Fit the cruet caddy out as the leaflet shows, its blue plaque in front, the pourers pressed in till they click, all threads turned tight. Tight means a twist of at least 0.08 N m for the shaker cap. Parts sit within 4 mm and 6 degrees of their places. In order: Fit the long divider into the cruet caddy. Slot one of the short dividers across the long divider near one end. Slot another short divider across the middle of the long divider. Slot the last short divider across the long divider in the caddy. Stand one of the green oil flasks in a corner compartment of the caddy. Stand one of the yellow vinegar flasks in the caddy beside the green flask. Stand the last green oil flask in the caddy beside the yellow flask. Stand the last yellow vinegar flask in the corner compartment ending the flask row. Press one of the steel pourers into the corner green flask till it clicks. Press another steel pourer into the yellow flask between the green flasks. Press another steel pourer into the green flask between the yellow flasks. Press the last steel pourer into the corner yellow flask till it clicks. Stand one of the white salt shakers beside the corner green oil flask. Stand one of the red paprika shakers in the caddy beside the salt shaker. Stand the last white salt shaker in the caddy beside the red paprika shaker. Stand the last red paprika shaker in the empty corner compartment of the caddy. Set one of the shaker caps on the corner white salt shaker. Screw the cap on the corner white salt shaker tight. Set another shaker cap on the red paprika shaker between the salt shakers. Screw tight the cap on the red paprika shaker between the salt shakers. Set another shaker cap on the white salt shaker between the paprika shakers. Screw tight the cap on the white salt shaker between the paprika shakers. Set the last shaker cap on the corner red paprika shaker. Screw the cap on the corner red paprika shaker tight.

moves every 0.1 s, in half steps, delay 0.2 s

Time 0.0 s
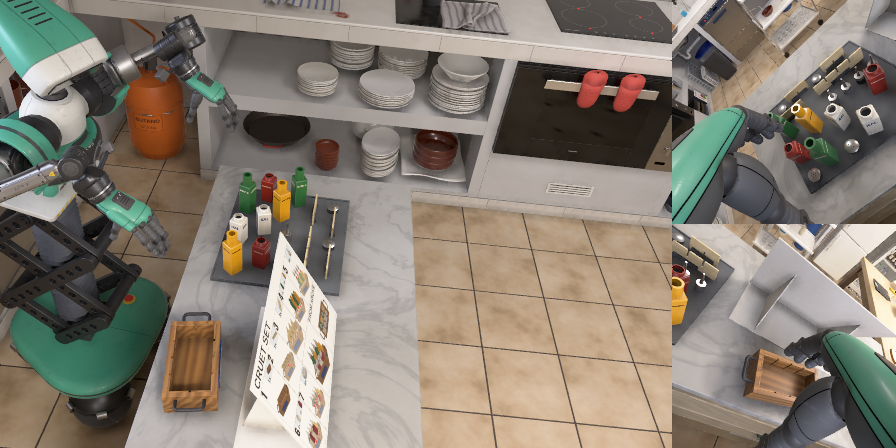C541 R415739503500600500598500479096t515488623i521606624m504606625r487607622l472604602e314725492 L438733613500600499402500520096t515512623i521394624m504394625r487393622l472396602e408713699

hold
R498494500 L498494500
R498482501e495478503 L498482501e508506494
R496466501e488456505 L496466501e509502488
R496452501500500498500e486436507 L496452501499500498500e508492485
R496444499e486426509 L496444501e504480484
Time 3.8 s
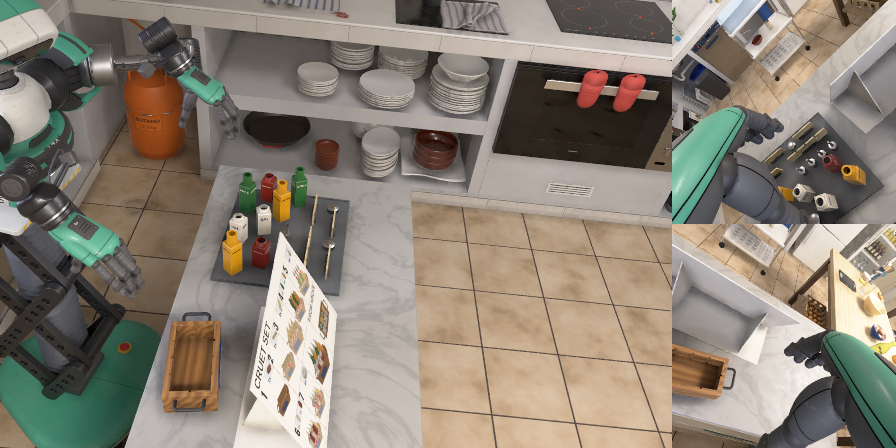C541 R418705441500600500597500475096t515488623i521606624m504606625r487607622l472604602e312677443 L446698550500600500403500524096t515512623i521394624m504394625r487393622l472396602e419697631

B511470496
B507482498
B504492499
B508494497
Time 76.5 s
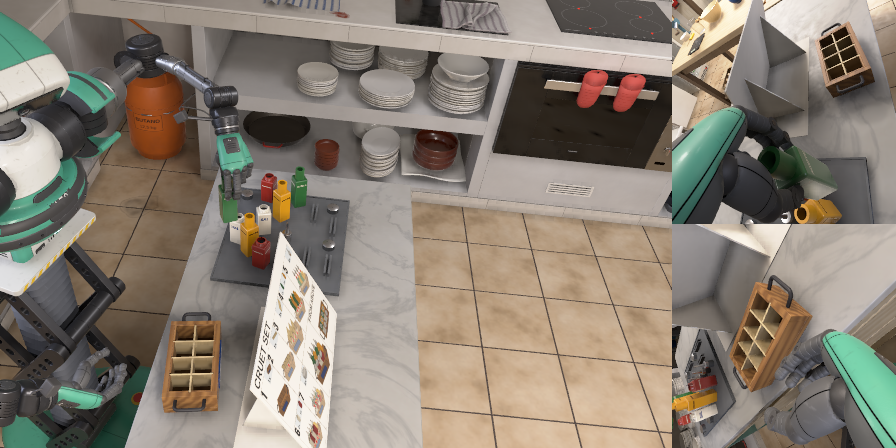C541 R410772446531508595561574474030t515524625i521570625m504569625r488570622l472572609e298725406 L456743552499600500458500591032t515477624i524430626m506430625r490457556l478458551e394702639

L486504377500462500500
L487504375499460498500e621498418
L487504375499460498500e620490395
Re500504502 L487502375500460498500
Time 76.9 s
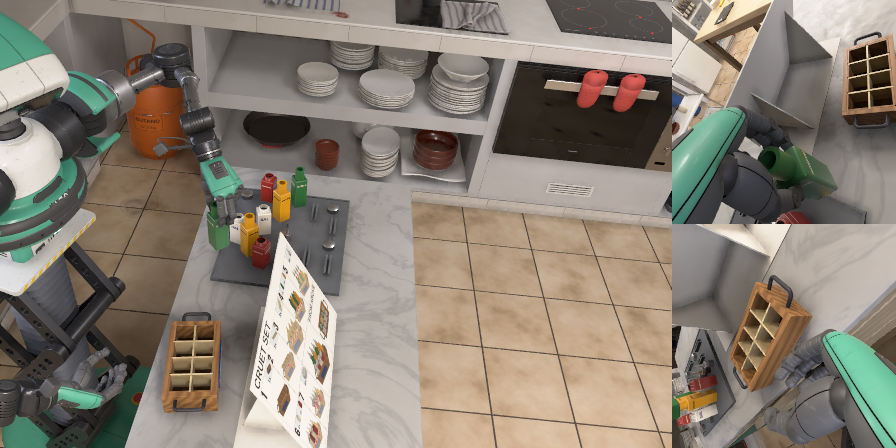C541 R410772446531508595561574474030t515524625i521570625m504569625r488570622l472572609e298725406 L453743528499600500436499576032t515478624i524430626m506430625r490457556l478458551e413703630

L487502375500460500500
L484506377500460498500e588494346
L486500377499462498500e565486339
L484502377500462498500e546488332
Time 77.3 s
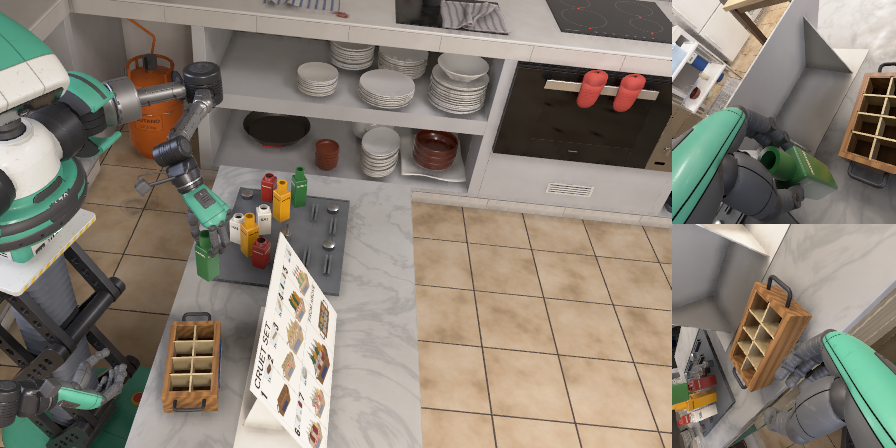C541 R410772446531508595561574474030t515524625i521570625m504569625r488570622l472572609e298726407 L450744503499600500417499556032t515478624i524430626m506430625r490457556l478458551e436702607

L484504379500460500500e528496334
L484504379500460498500e509500335
L486510379499462498500e490500343
L485520381499462498500e474506350
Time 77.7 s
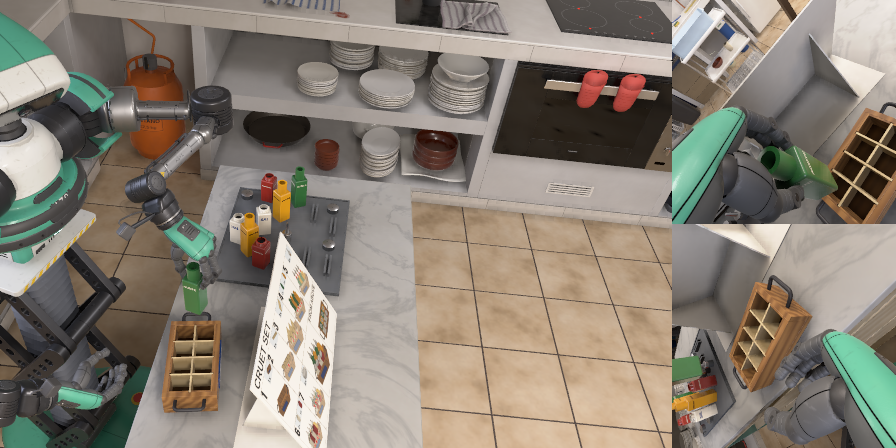C541 R410772446531508595561574474030t515524625i521570625m504569625r488570622l472572609e298726407 L447745479499600500405499532032t515478624i524430626m506430625r490457556l478458551e446700574

L485540391498462500500e463518364
L487566408500462500500e456534383
L491582436500466500500e459542412
L498578467499476498500e471540448
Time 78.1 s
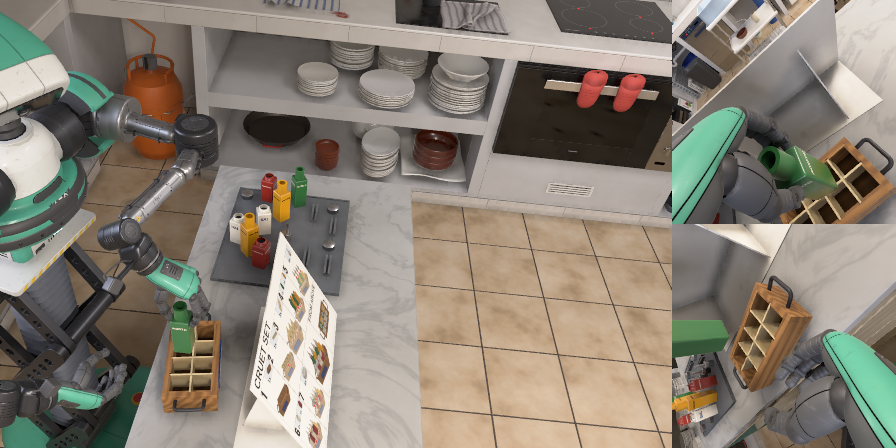C541 R410772445531508595561574474030t515524625i521570625m504569625r488570622l472572609e298726407 L444751456500600500400499506032t515478624i524430626m506430625r490457556l478458551e441701544

L500558490499486498500e486528480
L502528500
L501508504
hold
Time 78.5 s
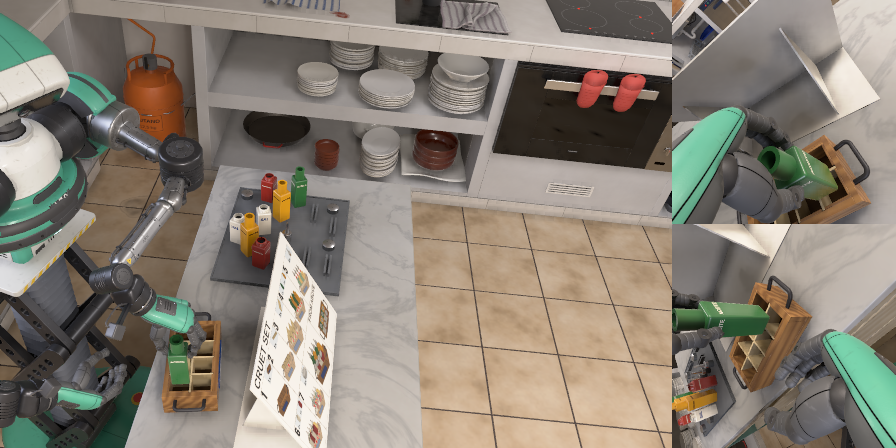C541 R410772445531508595561574474030t515524625i521570625m504569625r488570622l472572609e298726407 L444764449500600500400500490032t515478624i524430626m506430625r490457556l478458551e435708531

hold
L500500500
L498504501498502501500
L495506503496502501500
L493508502496500501500
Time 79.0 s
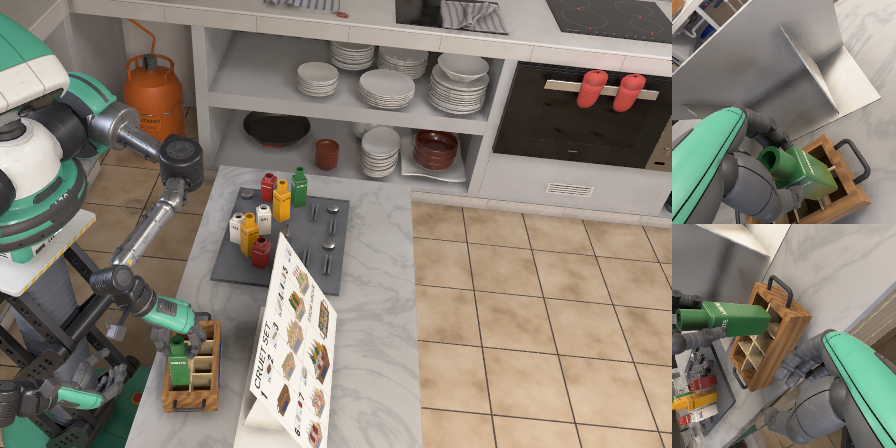C541 R410772445531508595561574474030t515524625i521570625m504569625r488570622l472572609e297726407 L444765450500600500400500491032t515478624i524430626m506430625r490457556l478458551e435709531

L494508501496500501500
L496510501t504474492i498513496l500500499
L498510501
L500510500
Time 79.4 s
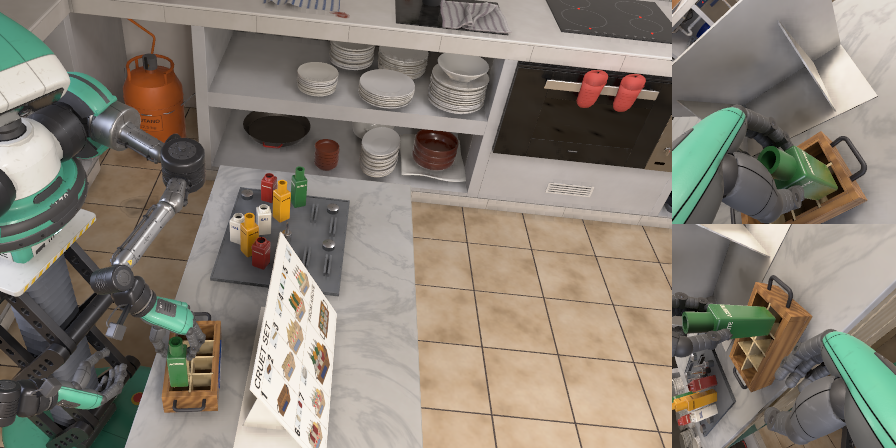C541 R410772446531508595561574474030t515524625i521570625m504569625r488570622l472572609e297726407 L442767450500600497400499491032t515478624i524430626m506430625r490457556l478458551e435710532

L500510500e498516500
L500510500e498522501
L500512502t502475493e497524503
L500510500
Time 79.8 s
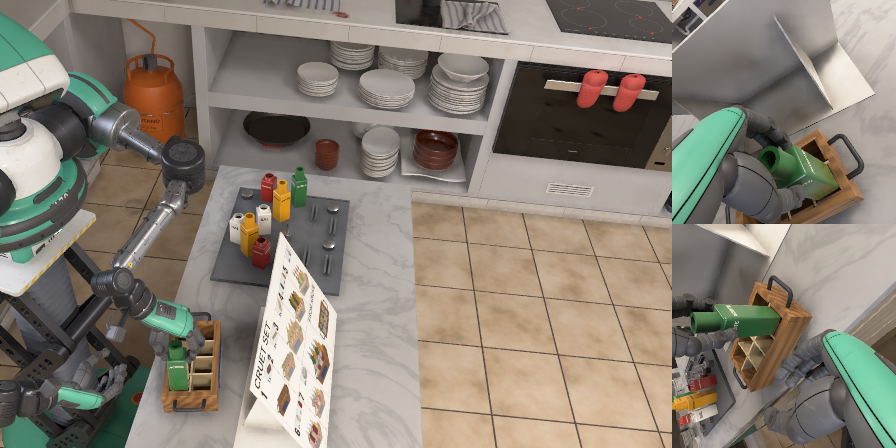C541 R410772445531508595561574474030t515524625i521570625m504569625r488570622l472572609e297726407 L442769450500600497400499491032t516477624i524430625m506430625r490457556l478458550e435712532

L500510500
L498512500
L498510500
L500510500
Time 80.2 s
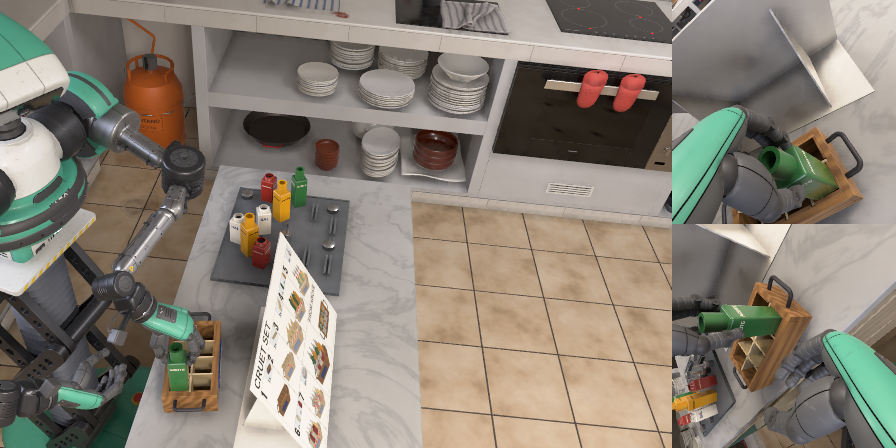C541 R410772446531508595561574474030t515524625i521570625m504569625r488570622l472572609e298726407 L442771450499600497400499491032t516477624i524430625m506430625r490457556l478458550e435715533

L500510500
L500512502
L500510502
L500510502
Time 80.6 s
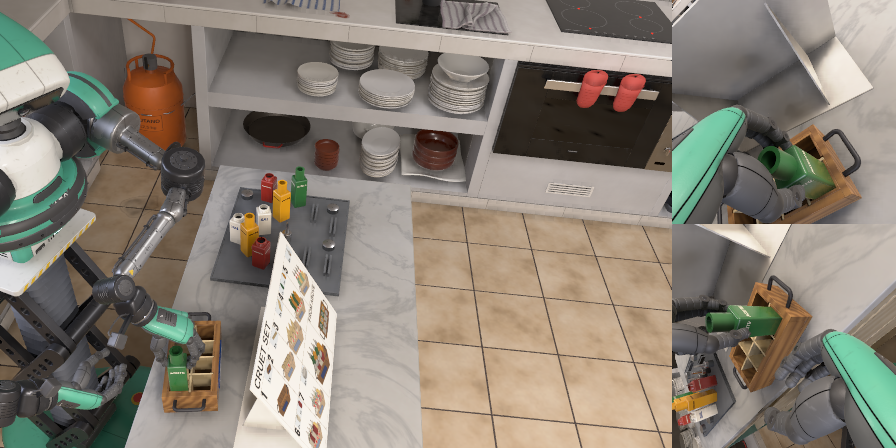C541 R410772445531508595561574474030t515524625i521570625m504569625r488570622l472572609e298726407 L442774450499600497400499491032t516477624i524430625m506430625r490457556l478458550e435717532

L500510500t501475493e498516501
L500512500e496522501
L500512500e495522503
L500510500e498514501
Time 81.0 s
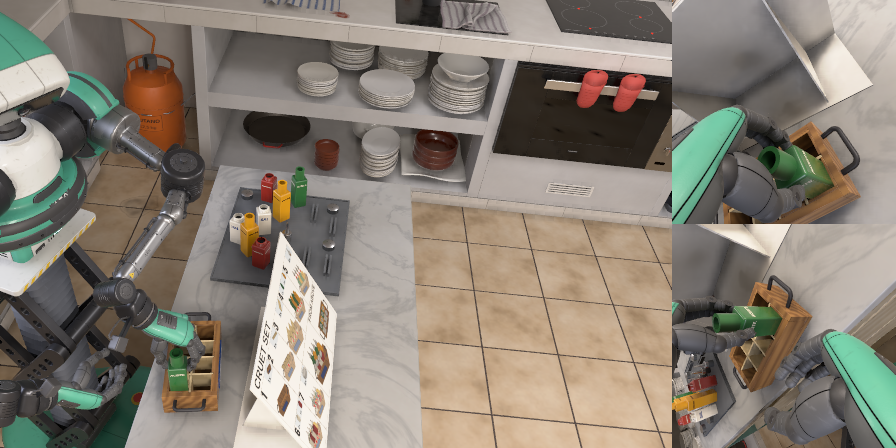C541 R410772445531508595561574474030t515524625i521570625m504569625r488570622l472572609e298726407 L442776450500600497400499491032t516477624i524430625m506430625r490457556l478458550e434718533

L500510500
L500510502
L500508500
hold
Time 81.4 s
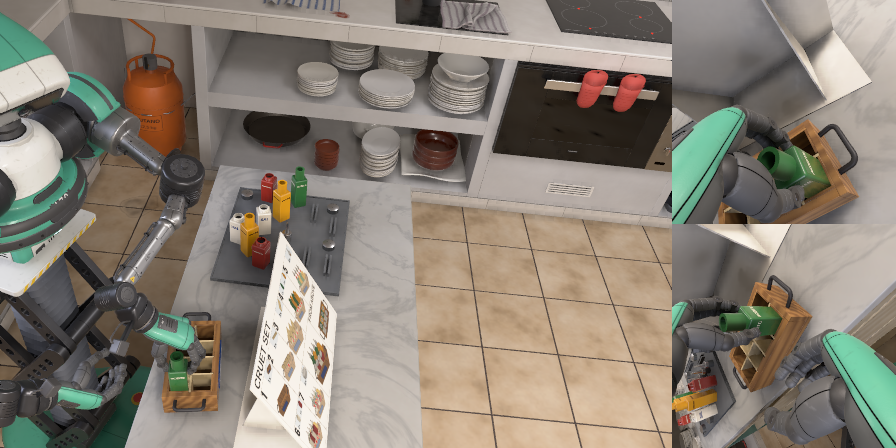C541 R410772446531508595561574474030t515524625i521570625m504569625r488570622l472572609e297726407 L442779450499600497400499491032t515478624i524430625m506430625r490457556l478458550e434722533

L498502500
hold
hold
Lt501487497i499507499m500506498
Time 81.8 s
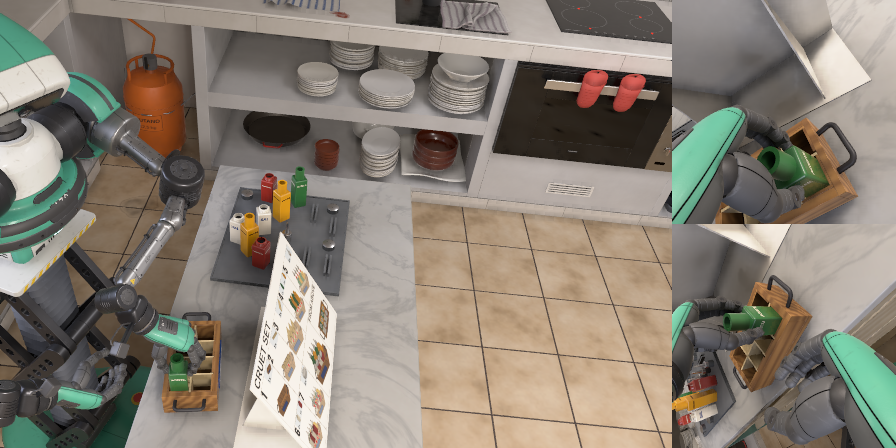C541 R410772446531508595561574474030t515524625i521570625m504569625r488570622l472572609e297726407 L442780450500600497400499491032t515478624i524430625m506430625r490457556l478458550e433722533

Lt500501500i500501500m500501500
L500498500i500499500m500499500
Lt500501500i500498500m500498500
L500496502t500501500i500498500m500498500
Lt500502500i500497500m500497500
L500496500t500505500i500495500m500495500r500501504l500501503
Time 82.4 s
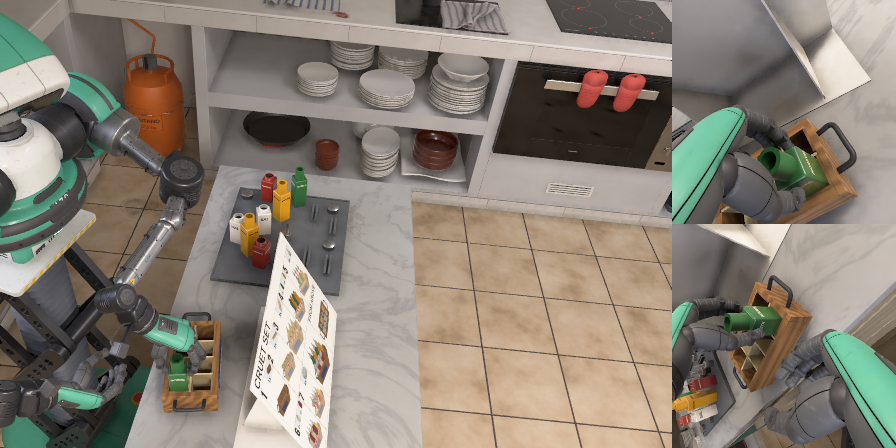C541 R410772446531508595561574474030t515524625i521570625m504569625r488570622l472572609e297726407 L442780450500600497400499491037t515480624i524428625m506428625r490457556l478458550e433722533

Lt500504500
Lt500502500r500502507l501502506
Ll501501503
Lr500500504
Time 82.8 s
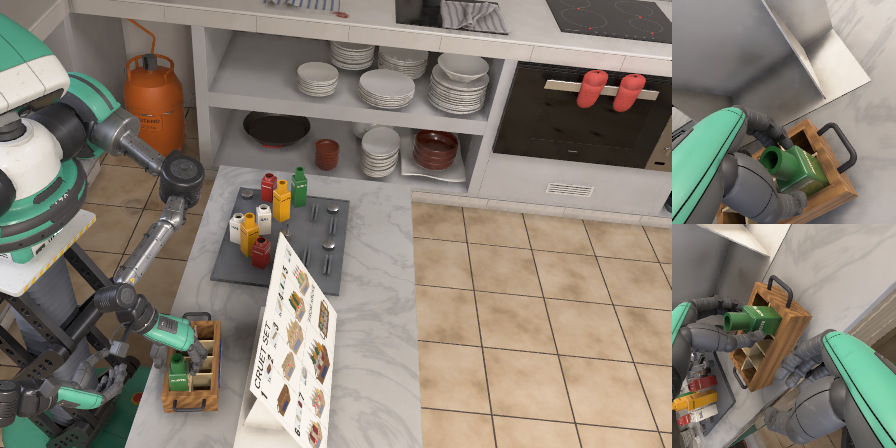C541 R410772446531508595561574474030t515524625i521570625m504569625r488570622l472572609e297726407 L442779450500600497400499491046t515484624i524423625m507423625r490458559l478460553e433722533

L501480506r500500502l500500502
L503448513500496500500r500500502
L510430537500492500500t500503500i500497500m500497500r500500502
L516440570500488500500l501500502
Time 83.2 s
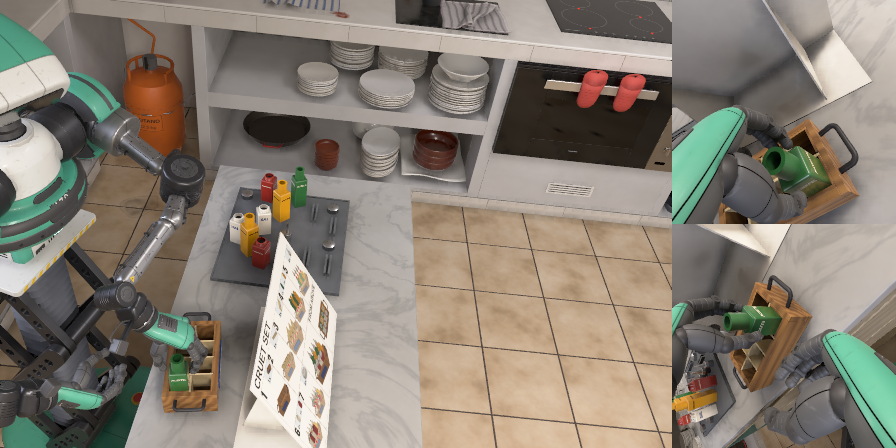C541 R410772445531508595561574474030t515524625i521570625m504569625r488570622l472572609e297726407 L442777450500600497400499491046t515484624i524423625m507423625r490459564l478461557e434722533

L524458598502486500500r500500501e539470577
L527474609502484500500e540446584
L529480612502484500500e535426587
L526488613502484500500e527434593
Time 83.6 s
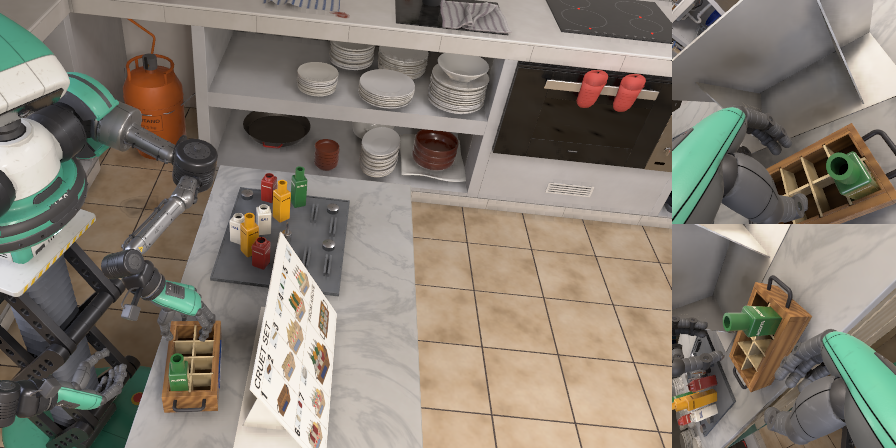C541 R410772445531508595561574474030t515524625i521570625m504569625r488570622l472572609e297726407 L446766465500600497401500483051t515487624i524420625m507420625r490459566l479461559e440717543

L526488613504484501500e517436591
L526492613504484501500e510454595
L526490613502484500500e502472601
L526492615501484502500e495490606
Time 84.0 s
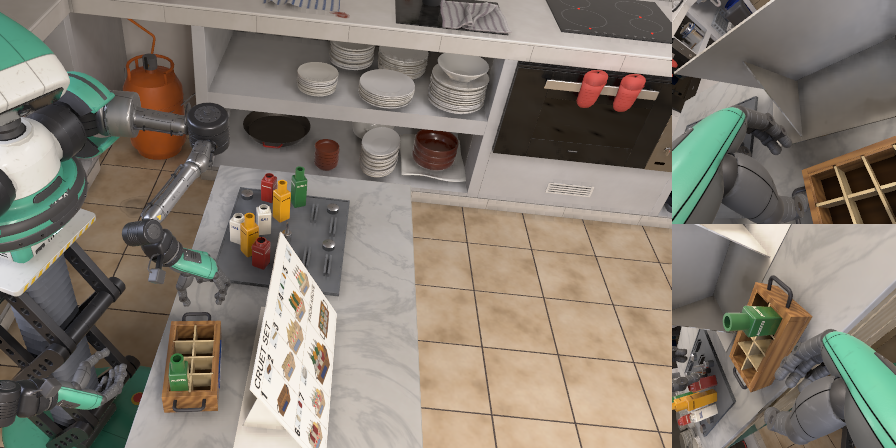C541 R410772445531508595561574474030t515524625i521570625m504569625r488570622l472572609e298726406 L451763487501600497404500473052t515487624i524420625m507420625r490459566l479461559e445704561

L526488613501484502500e487490606
L526492613504484501500e480492600
L525490611504484501500e473492603
L525490611502484500500e464496598
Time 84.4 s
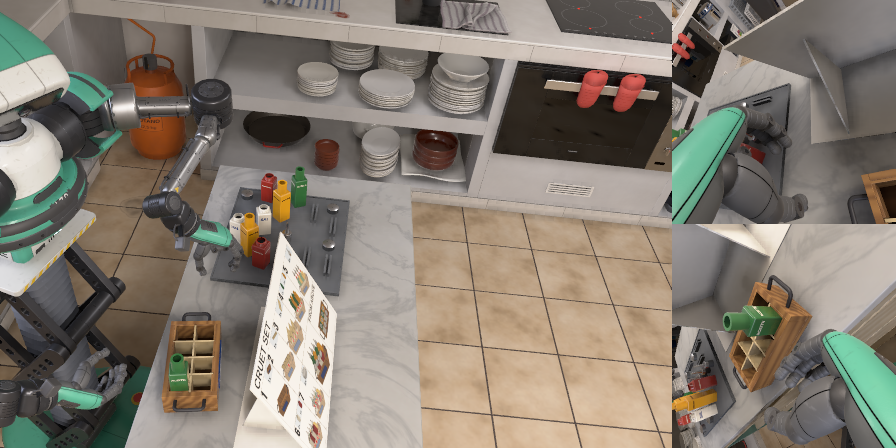C541 R410772446531508595561574474030t515524625i521570625m504569625r488570622l472572609e298726406 L456761509500600497407499463052t515487624i524420625m507420625r490459566l479461559e445700582

L525490611502484500500e457498603
L527486611502484500500e448496595
L524494613502484500500
L527488611502484500500
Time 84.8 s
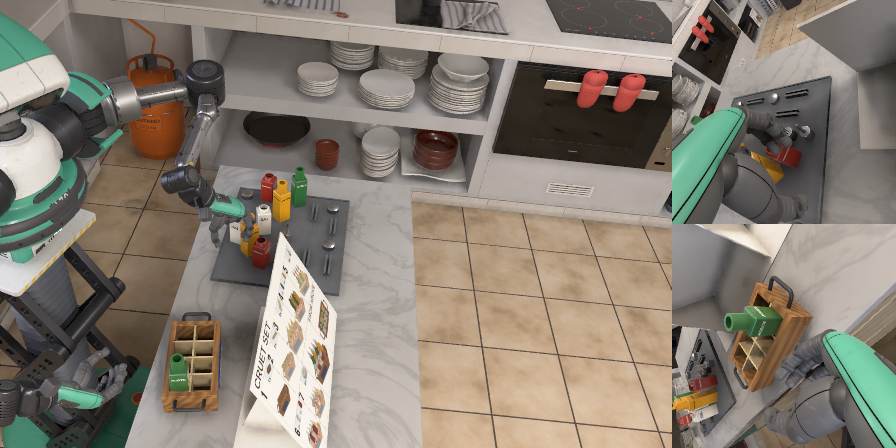C541 R410772446531508595561574474030t515524625i521569625m504569625r488570622l472572609e298725406 L462759531501600498412500453052t515487624i524420625m507420625r490459566l479461559e438699602

L525502611502484500500
L527506609502484500500
L522522596502486500500
L516544570502488500500
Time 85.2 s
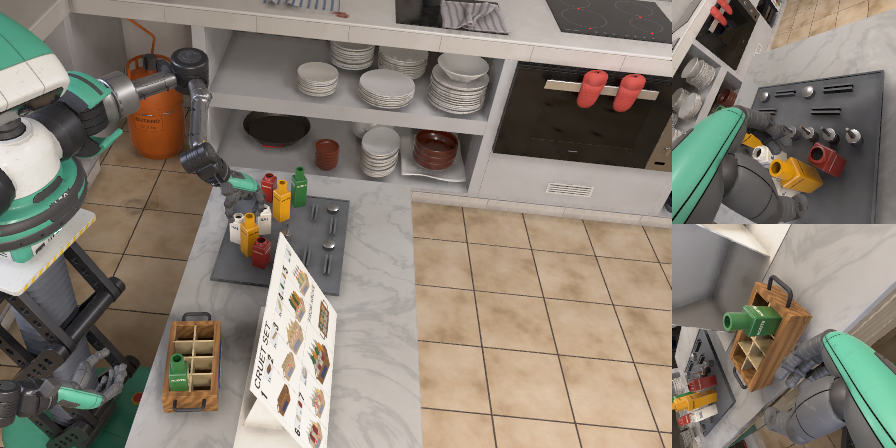C541 R410772446531508595561574474030t515524625i521570625m504569625r488570622l472572609e298725406 L467758554500600499417500444052t515487624i524420625m507420625r490459566l479461559e425701620

L507548539
L503528513502496499500
hold
hold
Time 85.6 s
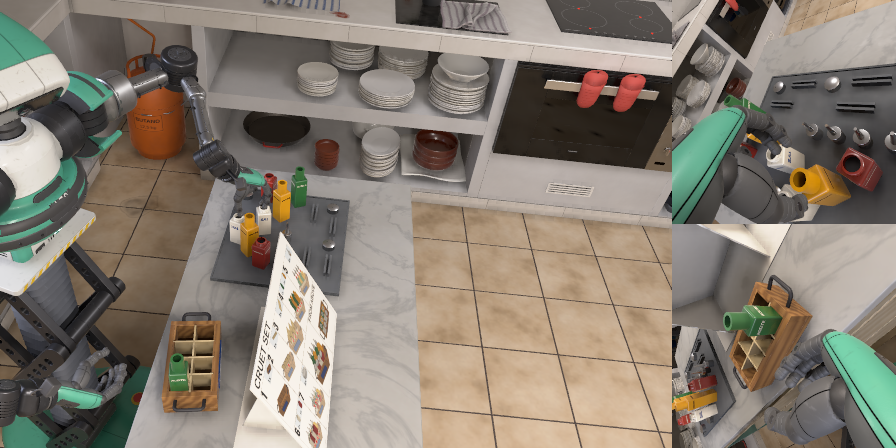C541 R410772446531508595561574474030t515524625i521570625m504569625r488570622l472572609e298725406 L470766566500600500421500438052t515487624i524420625m507420625r490459566l479461559e416704628

hold
L492514500
L485530501
L488552499
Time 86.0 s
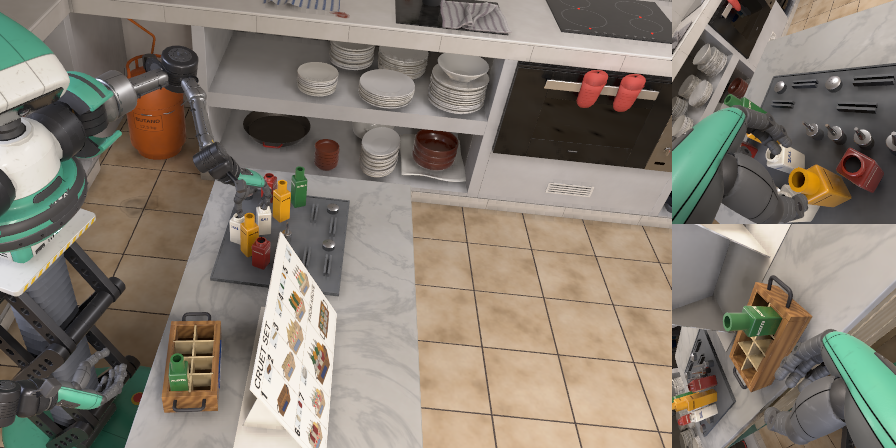C541 R410772446531508595561574474030t515524625i521570625m504569625r488570622l472572609e298725406 L470766566500600500422501437052t515487624i524420625m507420625r490459566l479461559e417704628

L494562499
L498560500
L500544500498502500500
L500524500
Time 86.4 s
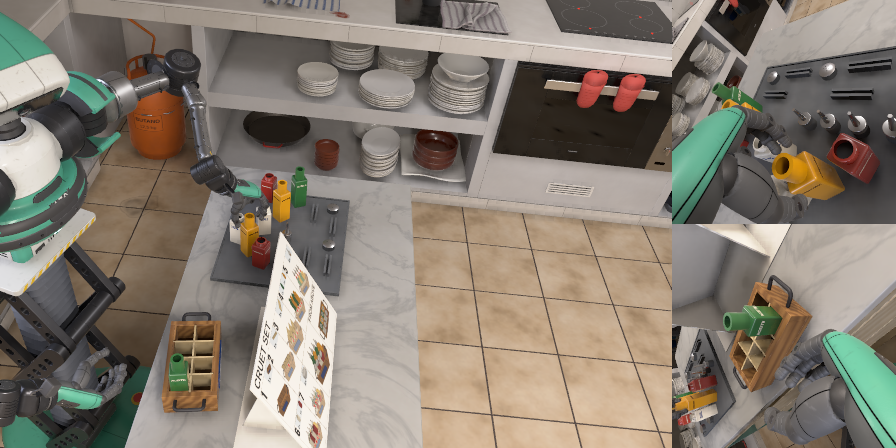C541 R410772446531508595561574474030t515524625i521570625m504569625r488570622l472572609e298725406 L468777566500600501422500438052t515487624i524420625m507420625r490459566l479461559e418706627

hold
hold
Lt500496500i500503500m500503500
Lt500494500i500505500m500505500
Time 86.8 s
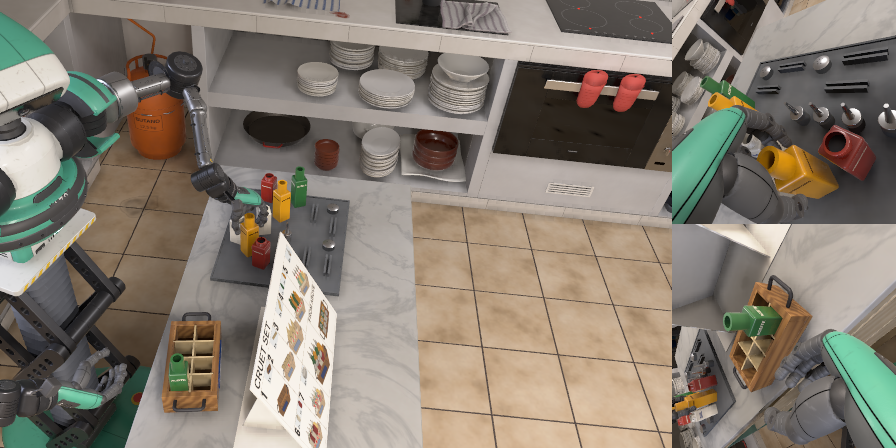C541 R410772446531508595561574474030t515524625i521570625m504569625r488570622l472572609e298725406 L468781566500600500421500438052t515487624i524420625m507420625r490459566l479461559e418707626

Li500505500m500505500
Lt500495500i500505500m500505500
Lt500496500i500505500m500505500
Lt500496500i500505500m500505500
Lt500496500i500505500m500506500
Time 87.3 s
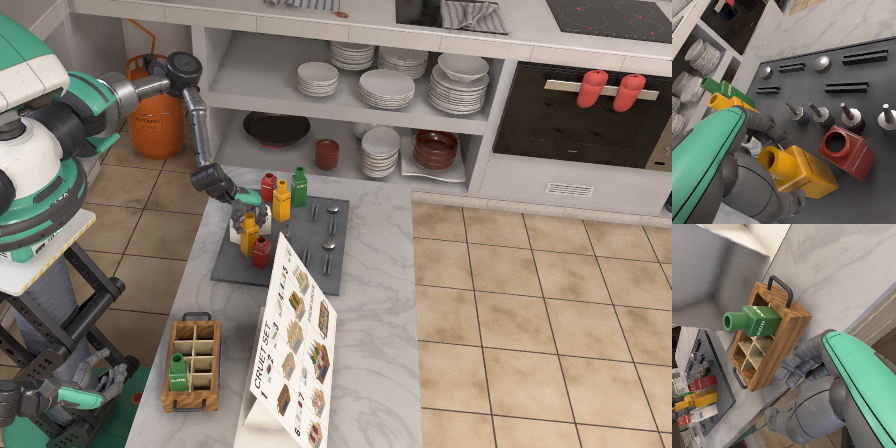C541 R410772446531508595561574474030t515524625i521570625m504569625r488570622l472572609e298725406 L468781566500600500421500438040t515481624i524425625m507425625r490459566l479461559e418707626

Li500502499m500502499
Lt501486497i499506499m500506498r500500498l500500498
Lt502476493i499510497m499510496r500500497
Lt503474492i499512497m499512496l501500497
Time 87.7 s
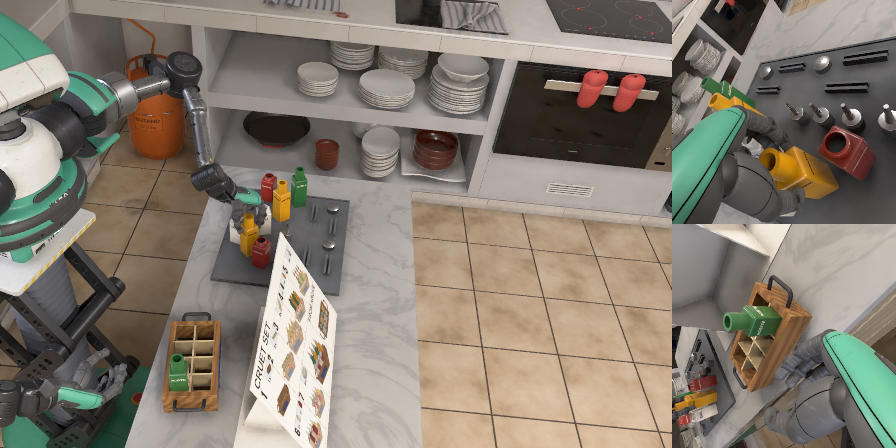C541 R410772446531508595561574474030t515524625i521570625m504569625r488570622l472572609e298725406 L468781566500600500421500438035t515480625i524429626m507429626r490459566l479461559e418707626

Lt502474492i499514496m499514495r500500497
Lr500500497l501499498
Li498514497l500500498
Lr500500497l500500498
